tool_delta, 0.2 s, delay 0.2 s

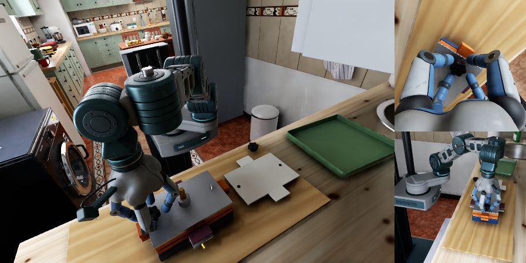R -151 382 245, 0 100 0, -27 0 96, 45, tips 0 -32 157, 31 0 157, 0 32 157, -32 0 158. Base. Camera 484, -7 58 82, 99 11 0

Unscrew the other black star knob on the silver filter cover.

R500496500500500478499t500500500i500500500m500500500r500500500 B500500500
